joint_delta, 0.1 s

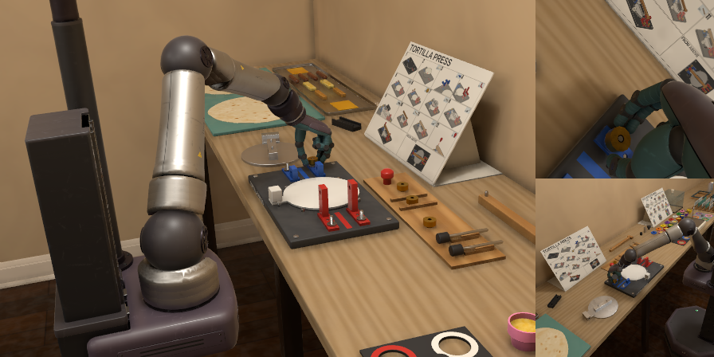R joints -68 41 -22 76 -14 38 50, 475 484 48, -1 -1 -100, 97 25 -1, 30, tips 14 24 124, 24 69 125, 7 69 125, -10 41 59, -22 39 53. Torso joints 581. Base. Camera -15 -1067 682, 21 90 -39, 96 -26 -7

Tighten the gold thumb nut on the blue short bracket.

R687457713543548392153494t501505500i500496500m500495500r500499507l500500506 B500500500
